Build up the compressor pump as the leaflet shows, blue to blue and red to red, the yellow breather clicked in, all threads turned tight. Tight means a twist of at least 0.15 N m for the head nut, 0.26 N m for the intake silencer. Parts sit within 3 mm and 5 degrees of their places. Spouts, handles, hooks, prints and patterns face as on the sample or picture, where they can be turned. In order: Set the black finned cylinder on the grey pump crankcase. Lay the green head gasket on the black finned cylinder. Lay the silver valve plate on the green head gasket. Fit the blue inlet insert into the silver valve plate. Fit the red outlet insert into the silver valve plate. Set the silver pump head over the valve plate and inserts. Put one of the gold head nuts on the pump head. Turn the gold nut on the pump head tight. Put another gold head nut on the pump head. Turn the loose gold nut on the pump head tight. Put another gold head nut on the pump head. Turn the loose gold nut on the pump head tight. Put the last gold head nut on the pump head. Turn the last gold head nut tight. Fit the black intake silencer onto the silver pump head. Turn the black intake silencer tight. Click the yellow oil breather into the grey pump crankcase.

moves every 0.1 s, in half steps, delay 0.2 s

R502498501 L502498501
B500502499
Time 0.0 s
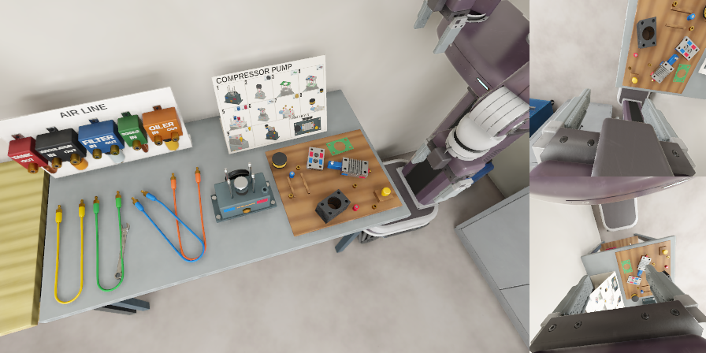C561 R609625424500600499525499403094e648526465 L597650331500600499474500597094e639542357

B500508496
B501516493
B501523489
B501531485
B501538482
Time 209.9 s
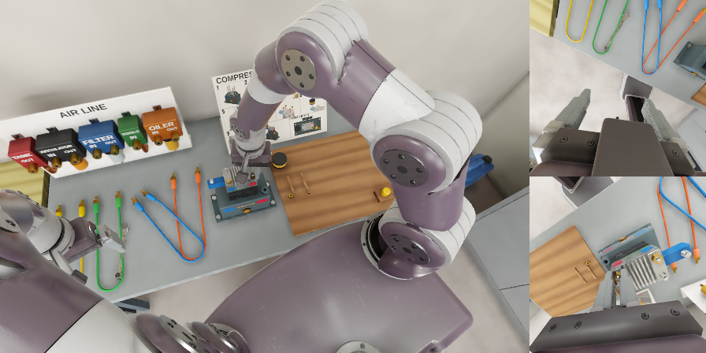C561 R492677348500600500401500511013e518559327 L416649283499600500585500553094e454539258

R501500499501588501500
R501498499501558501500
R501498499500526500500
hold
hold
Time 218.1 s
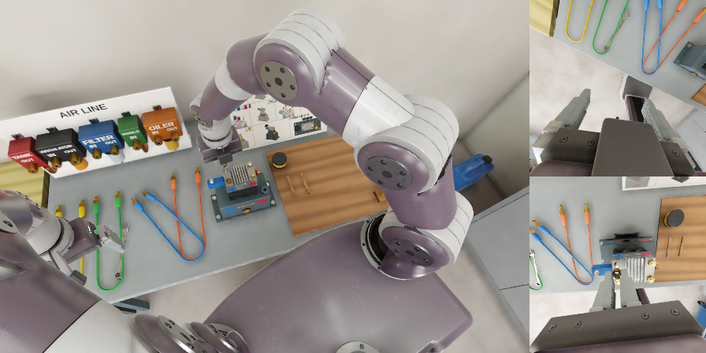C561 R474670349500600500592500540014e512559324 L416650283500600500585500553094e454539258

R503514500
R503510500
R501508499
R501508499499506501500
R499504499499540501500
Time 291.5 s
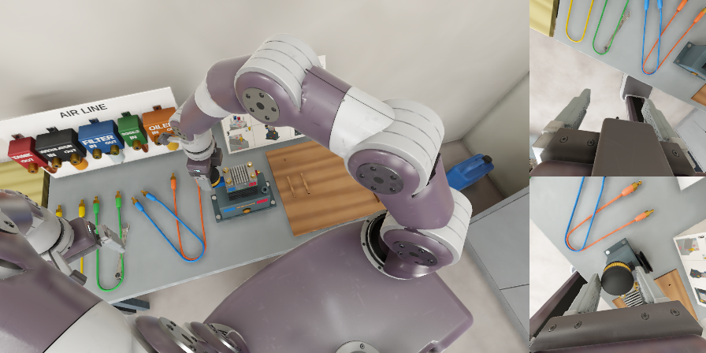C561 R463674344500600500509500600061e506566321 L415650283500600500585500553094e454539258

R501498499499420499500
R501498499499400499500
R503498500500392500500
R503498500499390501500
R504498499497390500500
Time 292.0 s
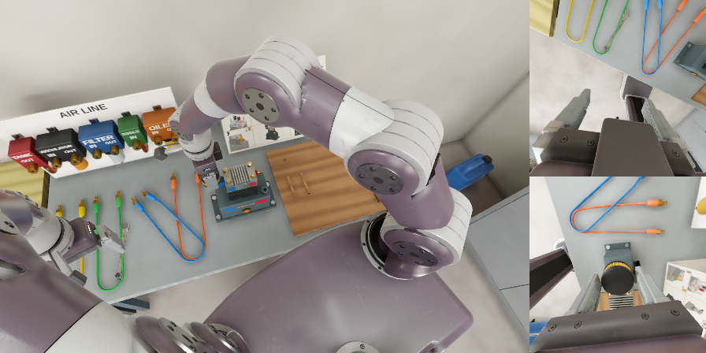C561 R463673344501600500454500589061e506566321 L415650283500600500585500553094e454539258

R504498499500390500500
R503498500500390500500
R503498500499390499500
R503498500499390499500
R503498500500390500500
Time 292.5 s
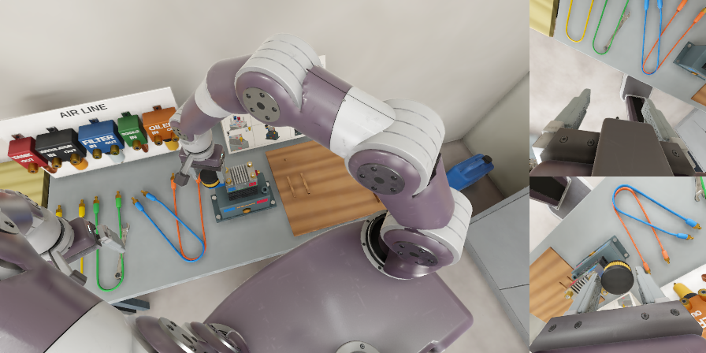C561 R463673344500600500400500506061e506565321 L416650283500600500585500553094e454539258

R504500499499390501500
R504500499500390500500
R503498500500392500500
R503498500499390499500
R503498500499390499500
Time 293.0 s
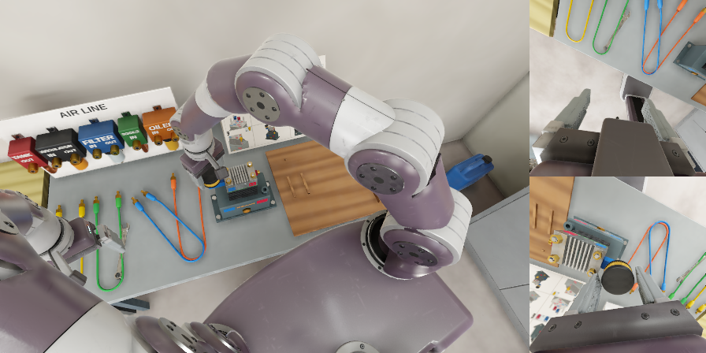C561 R463674344500600500444500417061e506565321 L416650283500600500585500553094e454539258

R503498500500390500500
R501498499500390500500
R503498497500394500500
R504498499500412500500
R503498500500432500500
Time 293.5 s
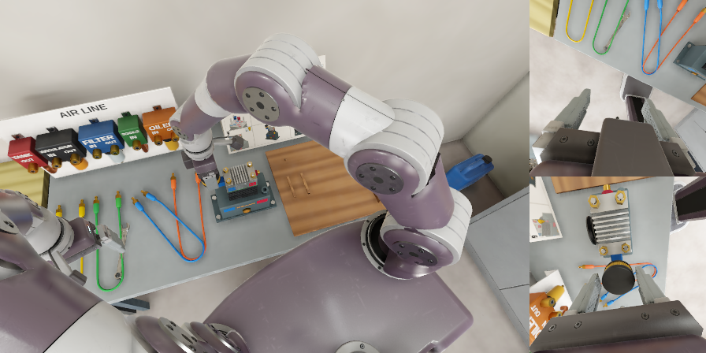C561 R463673344500600500543500410061e506566321 L415650283500600500585500553094e454539258

R503498500500462500500
hold
hold
R503498500500500500493
hold
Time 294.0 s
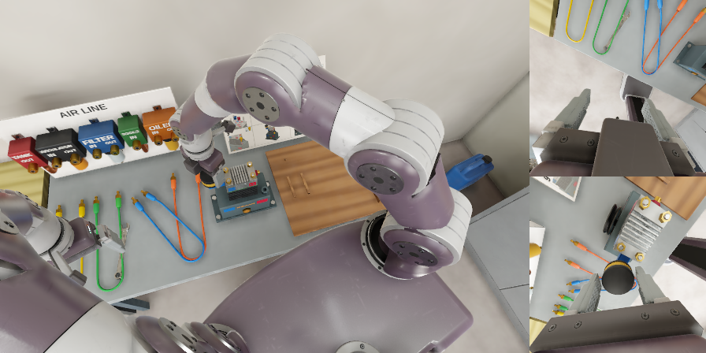C561 R463673344500600500582500443061e506565321 L415650283500600500585500553094e454539258

R503498500500502500493
hold
R503498500500504500500
R503500500500526500500
R503500500501554501493
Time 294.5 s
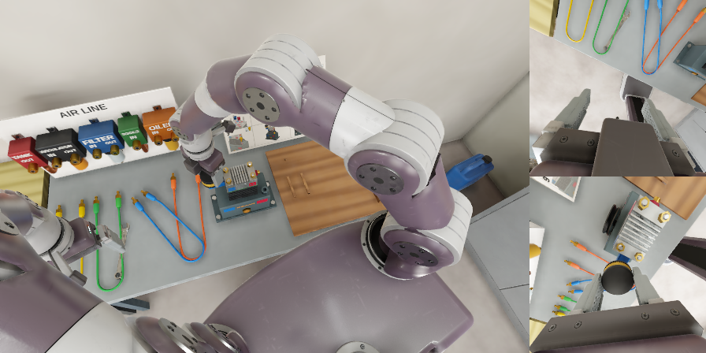C561 R463673344500600500582500442051e506566321 L416650283500600500585500553094e454539258

R503500500501582501504
R501500499501602501500
R501500499501608501500
R503500500501610501500
R503500500503612500500
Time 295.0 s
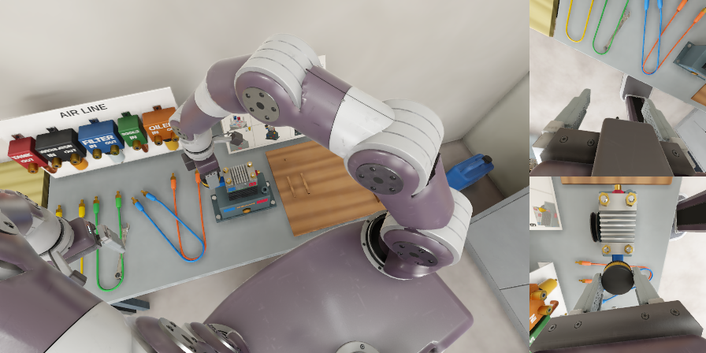C561 R464673344501600500536499407051e506566321 L415650283500600500585500553094e454539258

R503500500503612500500
R503500500503610500500
R503500500503610500500
R501500501504610499500
R501500501504610499500
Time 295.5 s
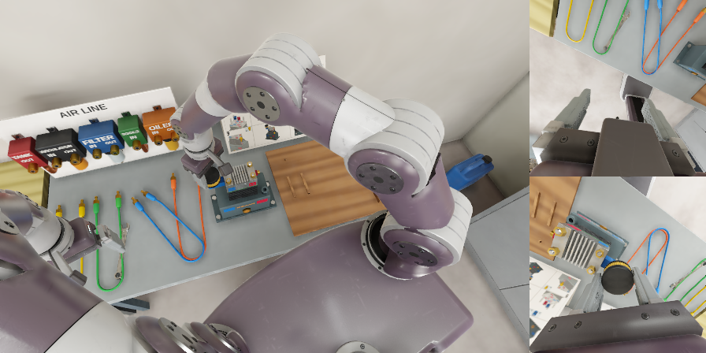C561 R463673343500600499438499422051e506566321 L416650283500600500585500553094e454539258

R503500500504610499500
R503500500503610497500
R503500500501612499500
R503500500500608497500
R503500500500590497500
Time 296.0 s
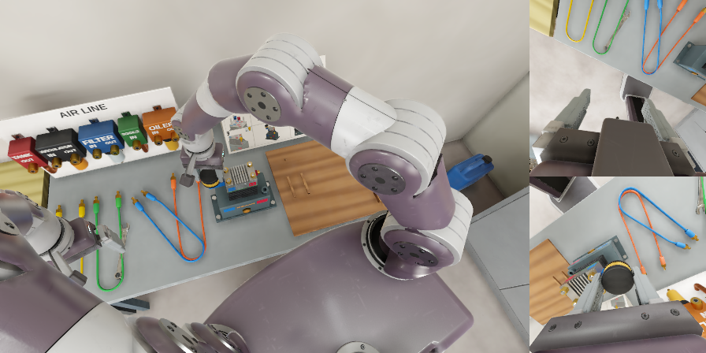C561 R463674343499600500401499514051e506565321 L416650283500600500585500553094e454539258

R503500500500570497500
R503500500500540497500
hold
hold
hold
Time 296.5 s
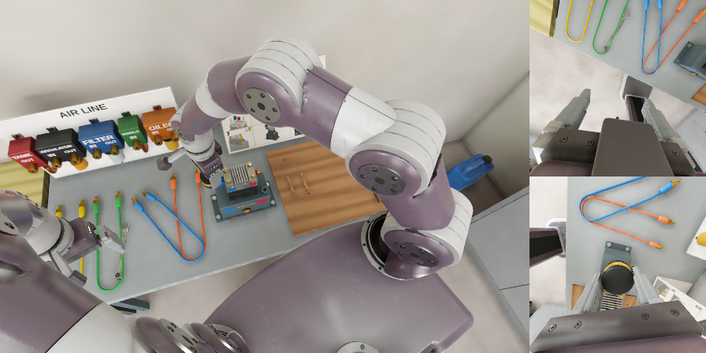C561 R463674344499600500436499577051e506566321 L416650283500600500585500553094e454539258

R503500500499500499510
R503500500499500499509
hold
hold
R503496497500480500500
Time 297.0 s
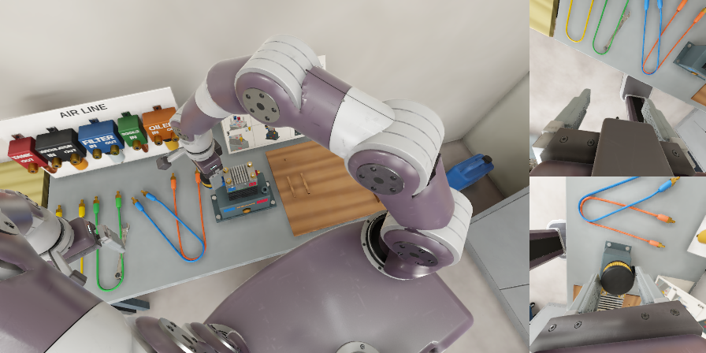C561 R463674344500600500437500577060e506566321 L415650283500600500585500553094e454539258

R503496497500448500500
R504498499500418500500
R503498500500400500500
R503498500500398500500
R503500500499406499500
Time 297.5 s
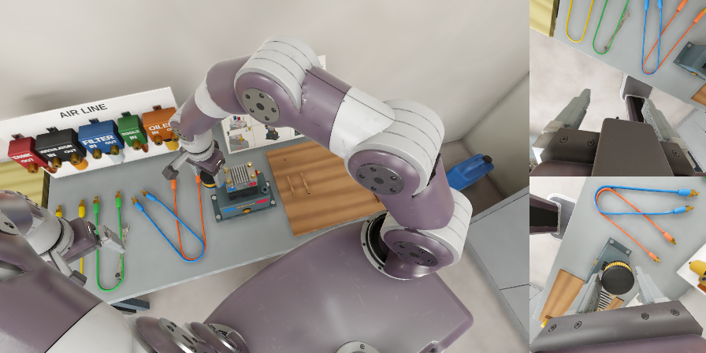C561 R463674343500600500409500542060e506566321 L416650283500600500585500553094e454539258

R503500500499432499500
R503498500499470501500
hold
R504498499500500500500
R504498499500500500493
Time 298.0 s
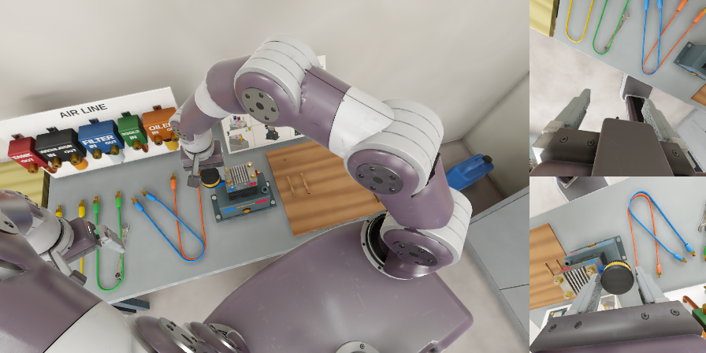C561 R463674344500600500401500483060e506566321 L415650283500600500585500553094e454539258

hold
R501498499500502500493
hold
R501498499500500500500
hold
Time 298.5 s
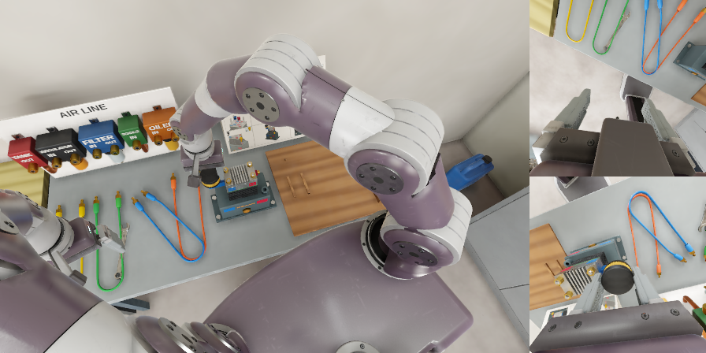C561 R463674344500600500401500484051e506566321 L416650283500600500585500553094e454539258

R503498500500518500493
R501500499500552500504
R501500499501582501500
R501500499501600501500
R501500499501602501500
R501500499503594500500
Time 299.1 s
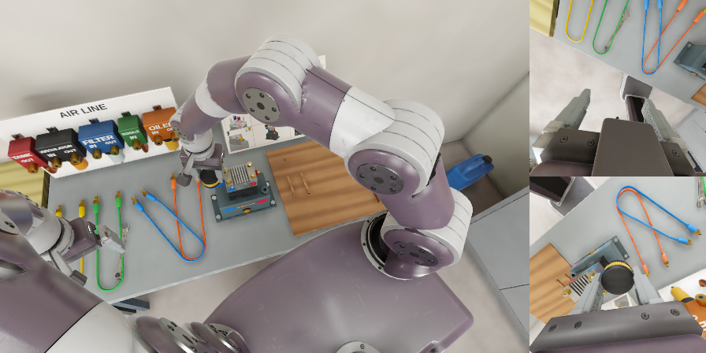C561 R463674344500600500402500519051e506566321 L416650283500600500585500553094e454539258

R501500499503568500500
R501500499503530500500
hold
hold
R501498499501500501510
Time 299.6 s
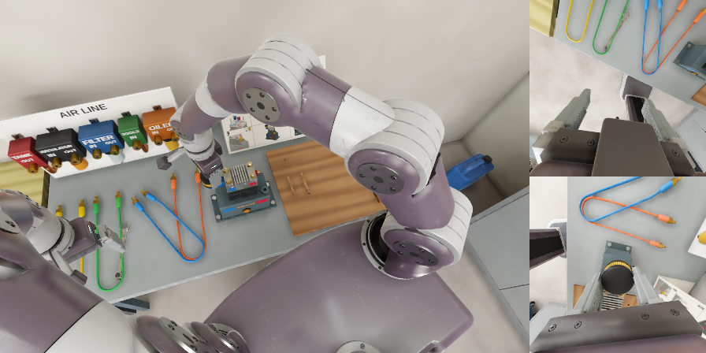C561 R463674344500600499436501577051e506566321 L416650283500600500585500553094e454539258

hold
hold
R503500500
R503500500500494500500
R503498500500464500500
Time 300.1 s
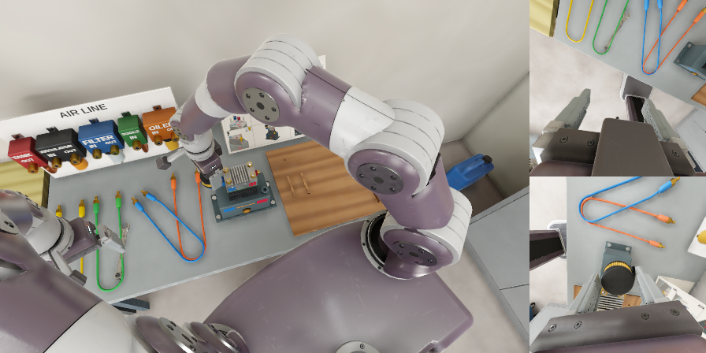C561 R463674343500600500437500577061e506566321 L415650283500600500585500553094e454539258

R503498500500432500500
R503498500500408500500
R504498499500396500500
R504498499500402500500
R503498500499416499500
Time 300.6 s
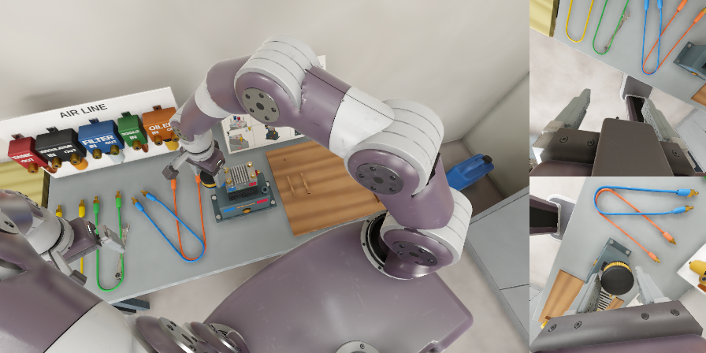C561 R463674344500600500409500542061e506566321 L415650283500600500585500553094e454539258

R503498500499450499500
R503498500500484500500
hold
R503498500500500500493
hold
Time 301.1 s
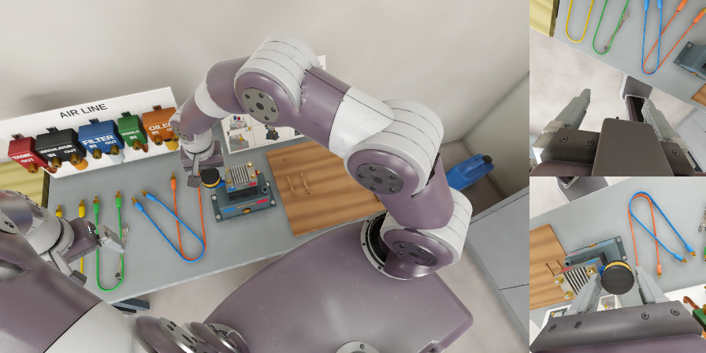C561 R463674344500600500401500483061e506566321 L415650283500600500585500553094e454539258

R501498499500500500493
hold
R501498499501500501493
hold
R501498499500506500493
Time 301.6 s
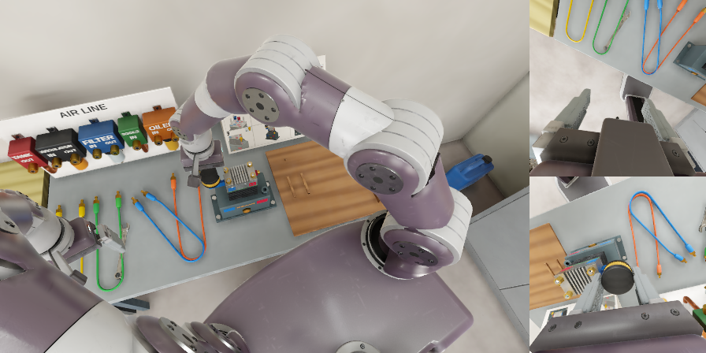C561 R463674344501600500401500483052e506566321 L416650283500600500585500553094e454539258

R501498499500536500504
R501498499501568501500
R501498499501592501500
R501498499501604501500
R501498499501600501500
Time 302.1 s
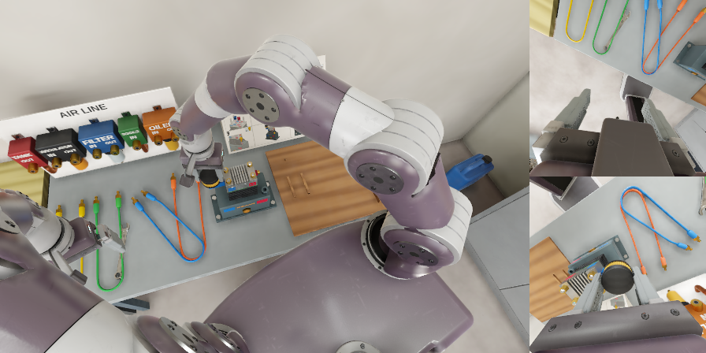C561 R463674344500600500400500509051e506566321 L416650283500600500585500553094e454539258

R501498499501584501500
R501498499501548501500
R501498499501516501500
hold
hold
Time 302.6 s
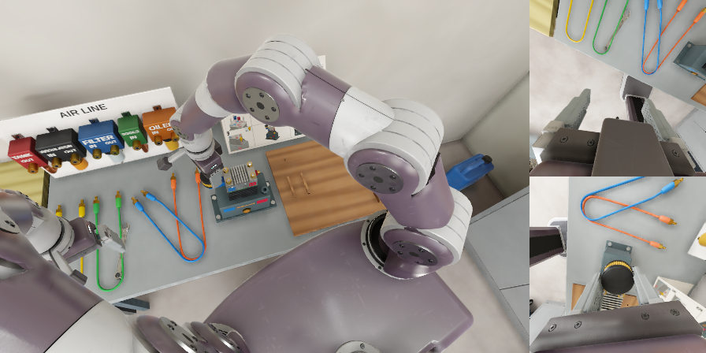C561 R464674344500600499435501576051e506566321 L416650283500600500585500553094e454539258

R500498500501500501510
hold
hold
hold
R504500499500482500500
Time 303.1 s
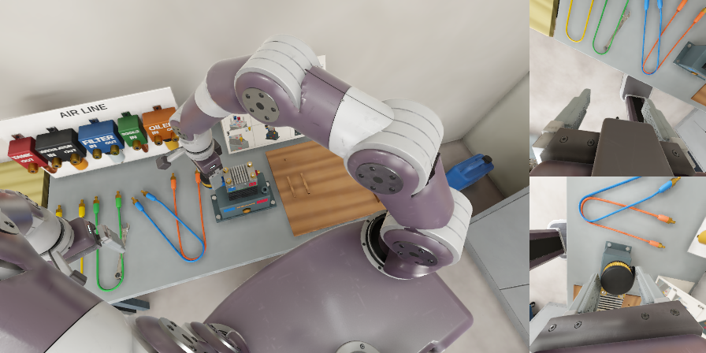C561 R463674344500600500436500577061e506566321 L415650283500600500585500553094e454539258

R504498499500448500500
R504498499500418500500
R503498500500400500500
R503498500500398500500
R503498500500406500500
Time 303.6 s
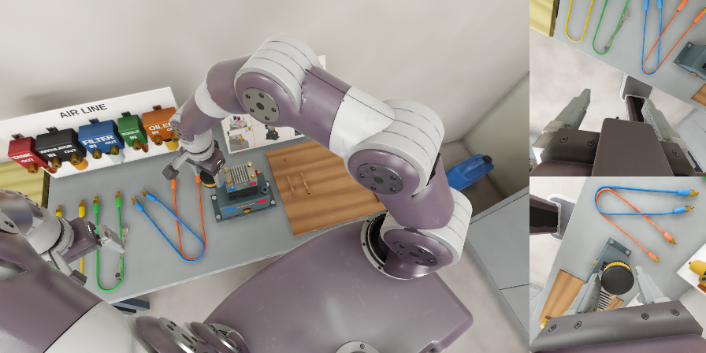C561 R463674344500600500409500542061e506566321 L415650283500600500585500553094e454539258

R504498499500432500500
R504498499500470500500
hold
hold
R503500500500500500493
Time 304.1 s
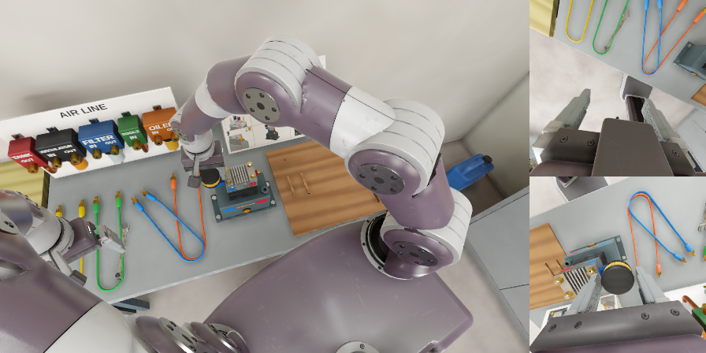C561 R463674344500600500401500483061e506566321 L416650283500600500585500553094e454539258

hold
R501498499500500500493
hold
R501498499500500500493
hold
R501498499500520500500
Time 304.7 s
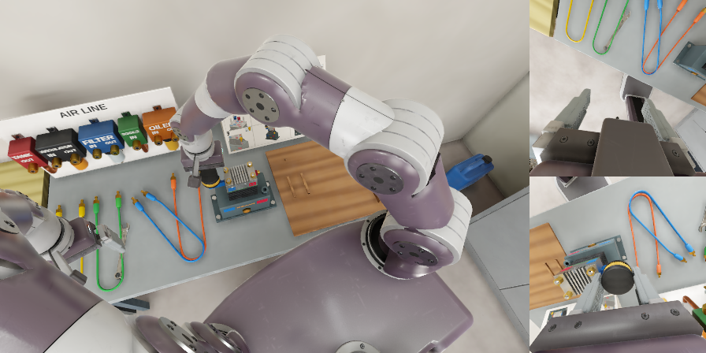C561 R463674344500600500401500483051e506566321 L416650283500600500585500553094e454539258

R501498499500552500500
R501498499500582500500
R501498499500602500500
R501498499501604501500
R501498499501596501500
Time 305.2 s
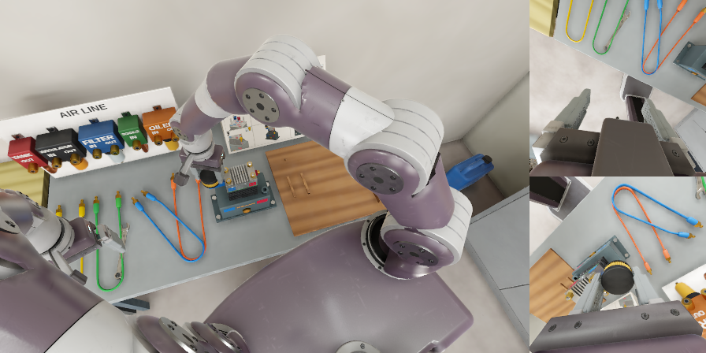C561 R463674344500600500404500527051e506566321 L416650283500600500585500553094e454539258

R501498499500576500500
R501498499500544500500
R501498499500520500504
hold
R503498500500510500504
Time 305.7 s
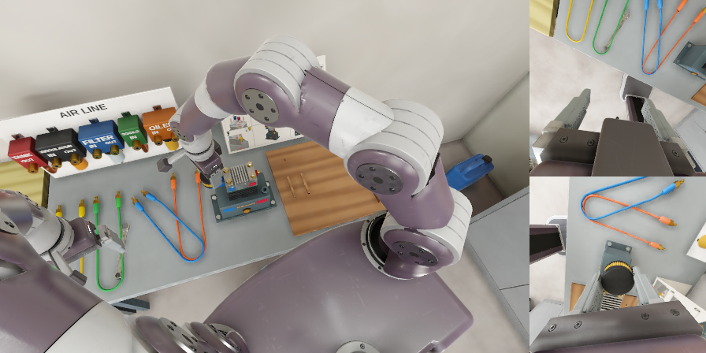C561 R463674343501600500433500574051e505566321 L416650283500600500585500553094e454539258

hold
hold
R503498500501508501510
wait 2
R503498500500506500500
R503486500
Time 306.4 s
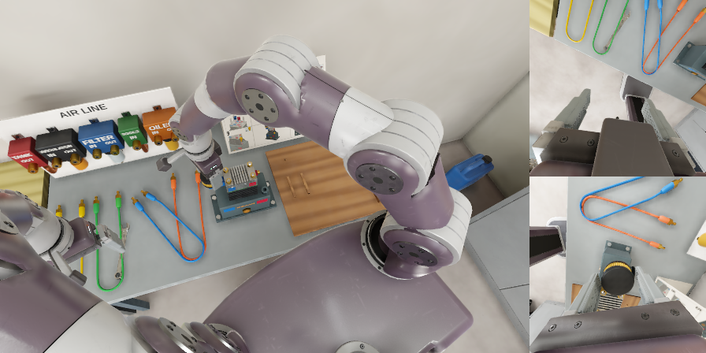C561 R463674344500600500435500576061e506566321 L415650283500600500585500553094e454539258

R504468499
R517458500500494500500
R540460503500484500500
R565472505500472500493
R586486506500462500500
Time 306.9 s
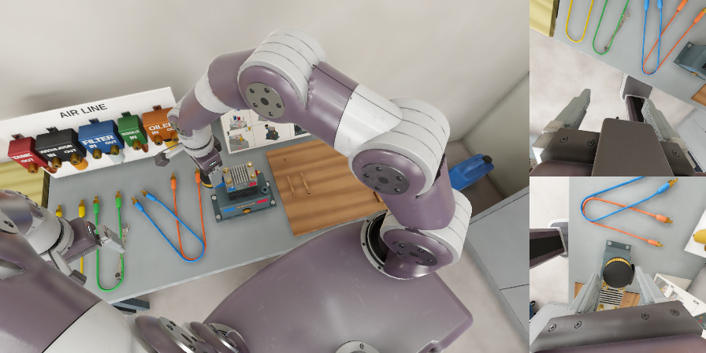C561 R464669344500600500435500576061e508562320 L415650283500600500585500553094e454539258

R600500506499456499493
R608510508499452499500
R609518506499452499494e541480521 Le500502500
R608524505499452499500
R606528506500452500500
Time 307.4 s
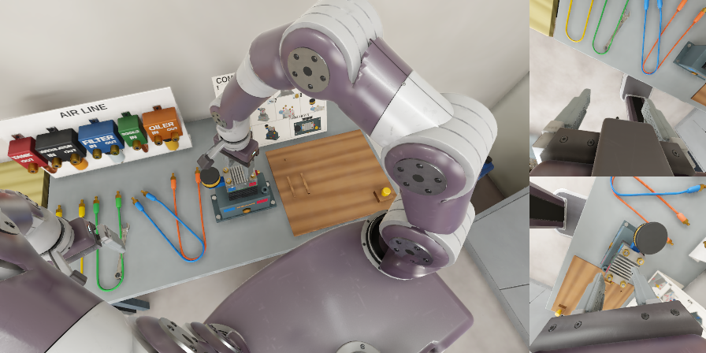C561 R487666346500600500413499549047e521552321 L416650283500600500585500553094e454539258

R605530508500452500500
R608530508500450497500
R608528508500450497500
R606528506501452499500
R606530506500452500500
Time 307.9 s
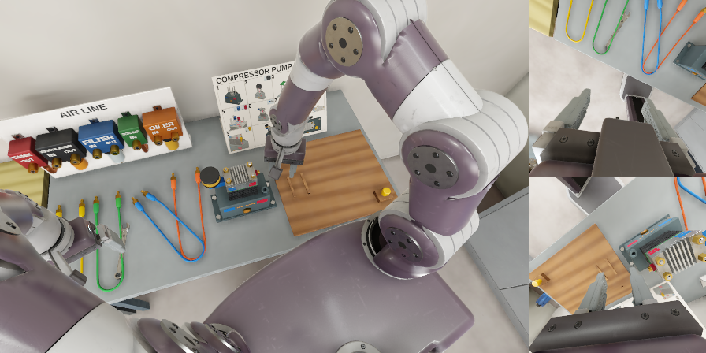C561 R515673348499600500400499505041e532551328 L416650283500600500585500553094e454539258

R606530506500452500500
R606528506501452499500
R606528506501452499500e572524526
R608530505500452497500e579530511 Le499498501
R609528506500452500500e583532498 Le497494503
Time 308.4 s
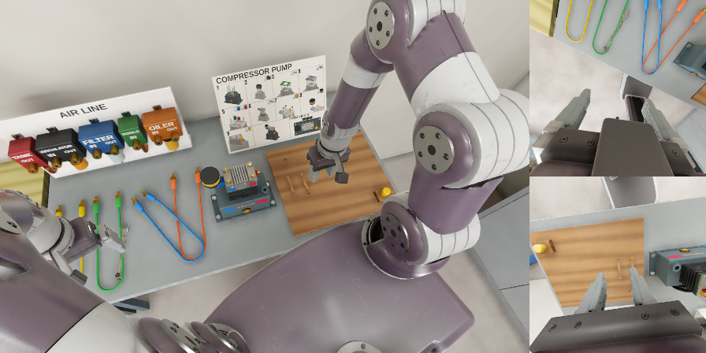C561 R543681351499600500408499461041e548555338 L416650283500600500585500553094e454539258

R608526508500452500500e583530501
R608528508501452499500e581530507 Le501502499
R606528506501450499500e581530512 Le500498500
R606528506501450499500e581530507 Le499496501
R606528506501452499500e579532502 Le499496501
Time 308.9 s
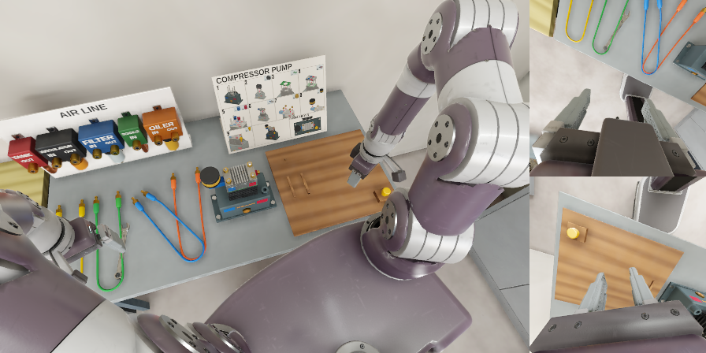C561 R571689353499600500434499425041e570563340 L416649283500600500585500553094e454539258

R599530505501456499500e572534498 Le499496501
R586530504500462497500
R562532502500472497500
R534534503501486499500
R514526500501494499500
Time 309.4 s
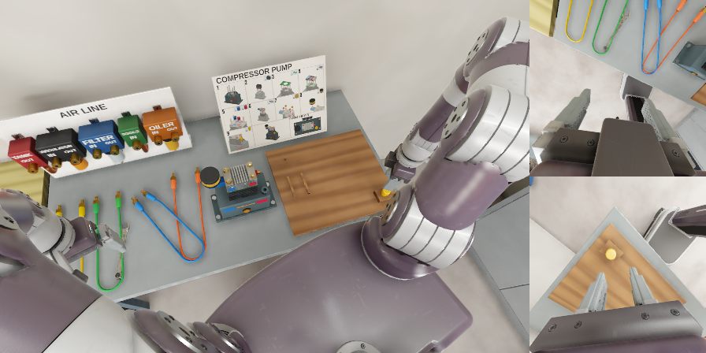C561 R597697355499600500471499404041e590572341 L416649283499600500585500553094e453539258

R504512499
hold
hold
hold
hold
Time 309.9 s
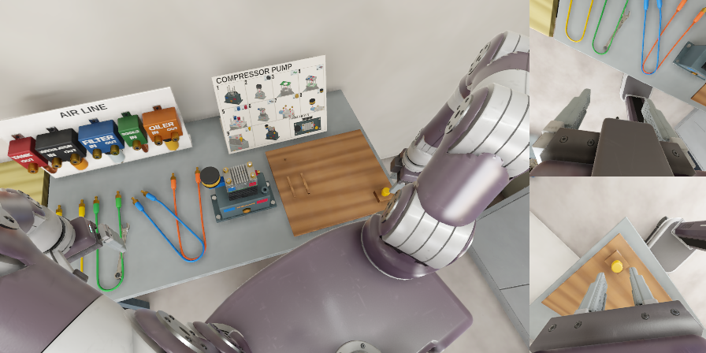C561 R602703356500600500478500403041e594577342 L416649283499600500585500553094e453539258

R497500497
hold
hold
hold
R500512500
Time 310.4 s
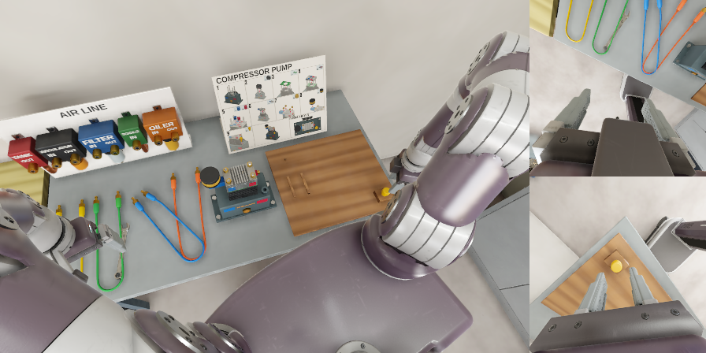C561 R602703356500600500478500403041e594577342 L416649283499600500585501553094e453539258

R501526501
R501536501
R501538501
R500536500
R500530500
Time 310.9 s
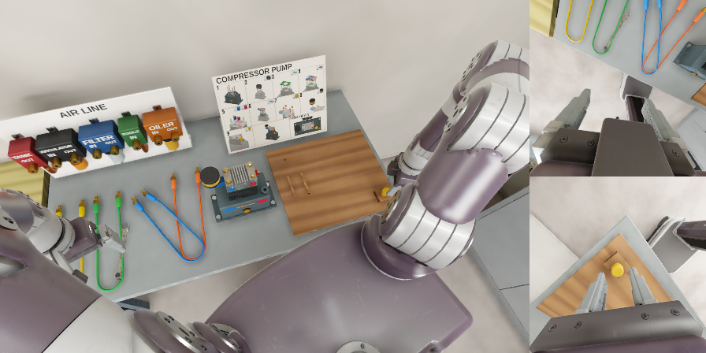C561 R602709356500600500478500403041e595582343 L416649283499600500585500553094e453539258

R499524499
R500520497
hold
hold
R499498499
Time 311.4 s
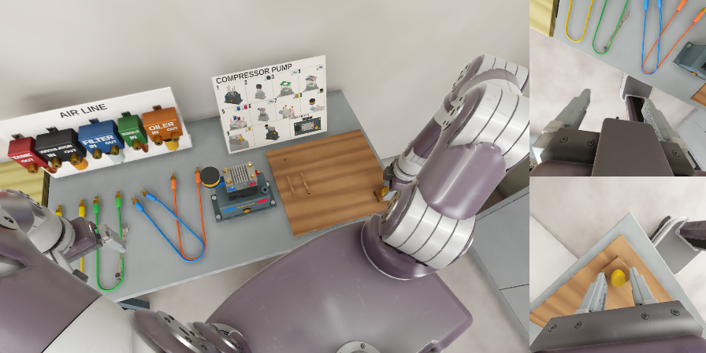C561 R602717356500600500478500403041e596590345 L416649283499600500585500553094e453539258

R499498499501500499460
hold
hold
hold
hold
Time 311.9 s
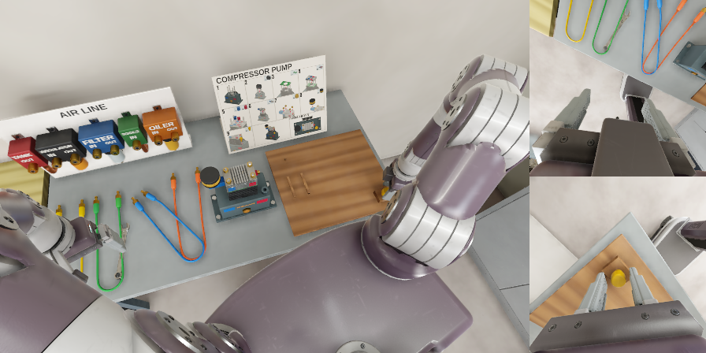C561 R602717357500600500478501403041e596591345 L416649283499600500585501553094e453539258

hold
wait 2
R500480497
R500458497
R493444496
R482440496
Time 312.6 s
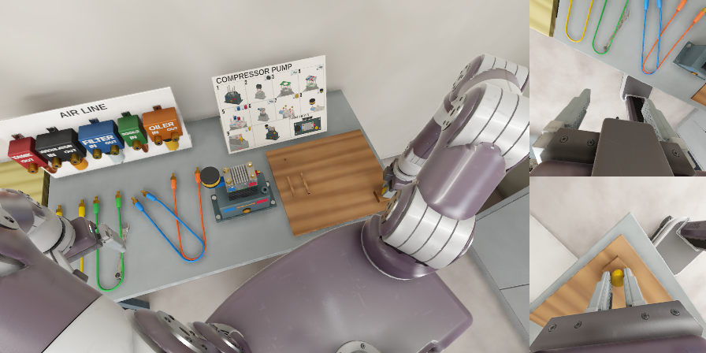C561 R602715357500600501478501403023e596589345 L416649283499600500585501553094e453539258

R456452496
R431466493
R409474492e428474496 Le499500501
R397474491499498501500e415476495
R392474489e414476493
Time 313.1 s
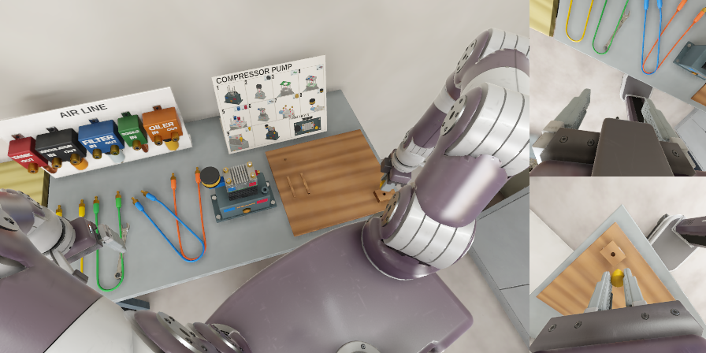C561 R593702356501600501478501403023e588576343 L416649283499600500585501553094e453539258

R392476489e412478495
R392476489e414480488
R394476491e412478481
R392476489500498500500e415480475
R392474489
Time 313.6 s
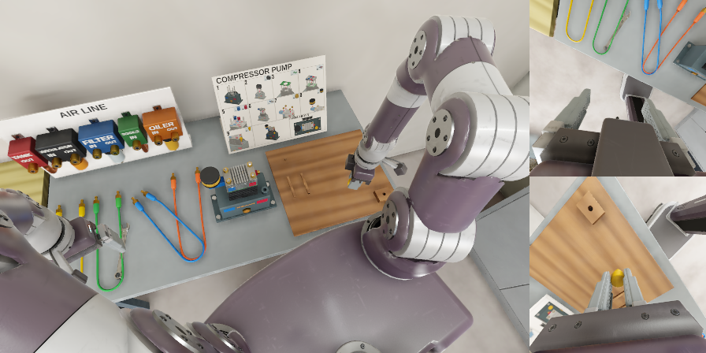C561 R565696354500600501478501402023e565569341 L416649283499600500585501553094e453538259

R392474489
R392476489
R391476488
R392474489499498501500
R392474489
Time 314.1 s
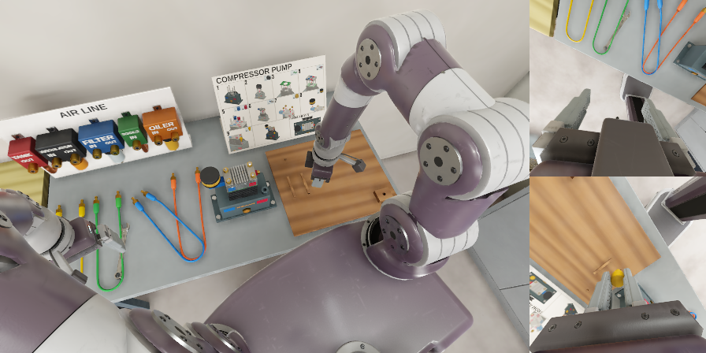C561 R536689351501600501479501402023e543564334 L416650283499600500585501553094e453538259

R395476489
R405478491
R422484493
R448498496500498503500
R472512497
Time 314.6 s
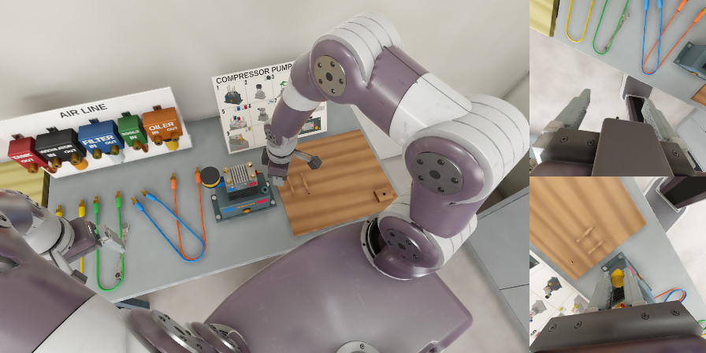C561 R509683348501600500480501402023e528562327 L416650283499600500585500553094e453538259

R490512499e490510504 Le506506497
Re493502507
hold
hold
R501500499
